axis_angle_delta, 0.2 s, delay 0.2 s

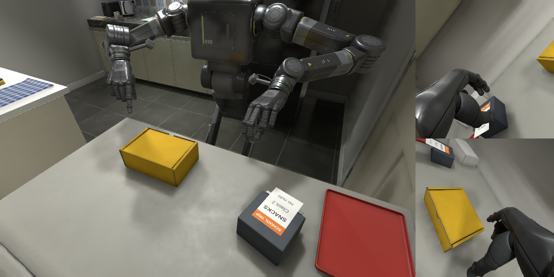R 500 -130 191, 7 5 -100, 82 57 9, 71, tips 15 -12 123, 15 106 124, 7 44 74, -10 40 66, -22 39 60. L 498 300 177, 53 2 -85, -82 26 -51, 36, tips 15 -23 124, 24 -74 126, 6 -75 125, -10 -40 66, -21 -39 59. Base. Camera 967 400 537, -70 -36 -62, -44 90 -3

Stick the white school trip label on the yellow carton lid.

right position: 0.0 0.0 0.0; gripper: 7.1; thumb: 0.0 0.0 0.0; index: 0.0 0.0 0.0; middle: 0.0 0.0 0.0; ring: 0.0 0.0 0.0; little: 0.0 0.0 0.0
left position: 0.5 5.5 -1.0; rotation: 0.37 -0.81 0.47 8.8; gripper: 2.4; thumb: 0.1 -0.8 -0.1; index: -0.1 0.9 -0.1; middle: 0.0 0.8 -0.1; ring: 0.0 0.0 -0.1; little: 0.0 0.0 -0.1
base: 0.0 0.0 0.0
